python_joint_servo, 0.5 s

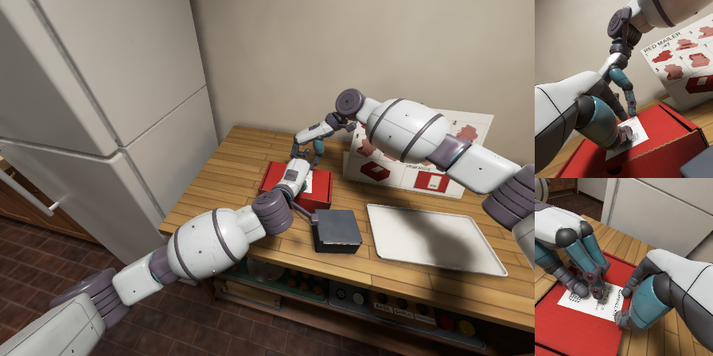R joints 90 42 -68 80 104 -71 -39, 765 -154 96, -19 5 -98, 29 96 -1, 17, tips 19 32 153, 23 85 155, 9 55 93. L joints 58 24 -62 116 -17 -56 65, 692 -141 99, 57 -33 -75, -73 22 -65, 1, tips 23 -44 152, 24 -78 155, 9 -54 92. Torso joints 486. Base. Head -2 44. Camera 191 -2 594, 71 -2 -70, -3 -100 0
right.servo_j([1.563, 0.726, -1.193, 1.390, 1.819, -1.242, -0.689])
right.gripper.move(0.017)
right.move_thumb(0.019, 0.032, 0.153)
right.move_index(0.023, 0.085, 0.155)
right.move_middle(0.009, 0.055, 0.093)
left.servo_j([1.012, 0.415, -1.087, 2.020, -0.289, -0.981, 1.140])
left.gripper.move(0.001)
left.move_thumb(0.023, -0.044, 0.152)
left.move_index(0.024, -0.078, 0.155)
left.move_middle(0.009, -0.054, 0.092)
torso.move(0.486)
base.move(0.000, 0.000, 0.000)
head.move(-0.029, 0.776)

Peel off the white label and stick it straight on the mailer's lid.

right.servo_j([1.576, 0.723, -1.180, 1.378, 1.829, -1.263, -0.689])
right.gripper.move(0.020)
right.move_thumb(0.024, 0.028, 0.154)
right.move_index(0.022, 0.085, 0.155)
left.servo_j([1.007, 0.423, -1.084, 2.063, -0.285, -1.015, 1.125])
left.gripper.move(0.021)
left.move_thumb(0.019, -0.025, 0.156)
left.move_middle(0.009, -0.054, 0.093)
torso.move(0.485)
